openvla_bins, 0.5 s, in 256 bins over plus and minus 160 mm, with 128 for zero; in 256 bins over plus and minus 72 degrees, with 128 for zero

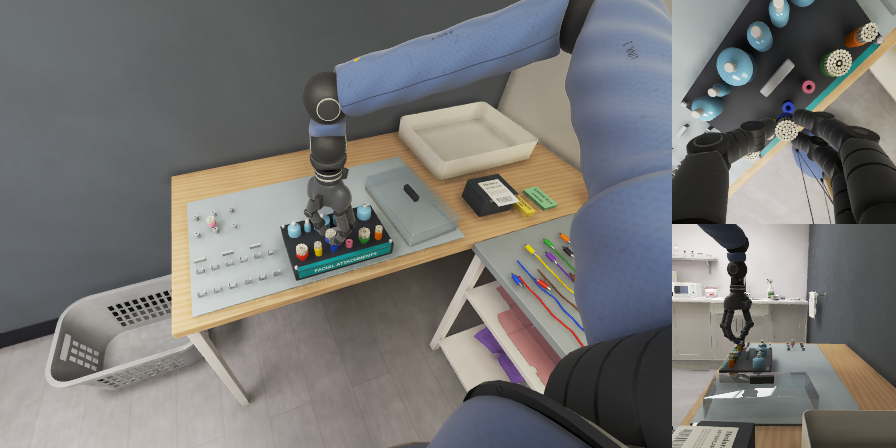R -16 21 839, 0 69 72, 85 38 -36, 17, tips 0 -20 176, 15 20 178, -15 19 178. Camera 757, 0 -68 -73

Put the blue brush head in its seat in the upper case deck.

133 129 134 128 127 128 5 128 128 128 128 128 128 128 128 128
